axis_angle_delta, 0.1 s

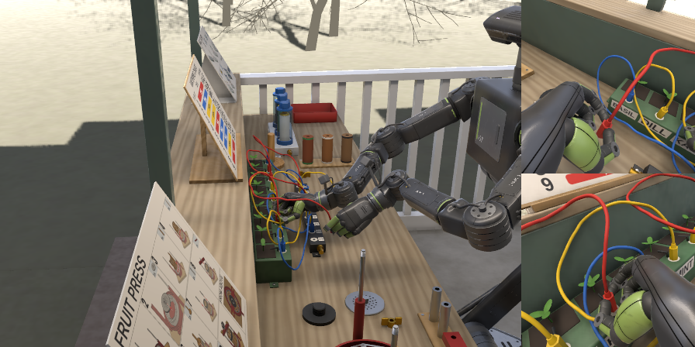R 704 -28 89, 74 36 -56, 53 -83 17, 1, tips 22 36 106, 18 58 108, 7 46 63, -10 43 56, -22 42 51. L 567 121 138, 53 -46 -72, -66 -75 0, 2, tips 17 -35 106, 19 -59 107, 7 -45 63, -11 -44 56, -22 -42 51. Base. Camera 810 1456 886, -4 -92 -40, -100 5 -2

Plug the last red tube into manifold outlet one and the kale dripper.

right position: -0.2 0.0 -1.5; rotation: -0.20 0.97 -0.12 0.6; gripper: 0.0; thumb: -0.1 2.0 -1.2; index: 0.5 -2.1 -1.4; middle: 0.0 0.0 0.0; ring: 0.0 0.0 0.0; little: 0.0 0.0 0.0
left position: 0.1 0.0 -0.1; rotation: -0.07 0.99 -0.14 0.1; gripper: 0.0; thumb: 0.0 -0.9 -0.4; index: 0.2 1.0 -0.6; middle: 0.0 0.0 0.0; ring: 0.1 0.0 0.0; little: 0.0 0.0 0.0
base: 0.0 0.0 0.0
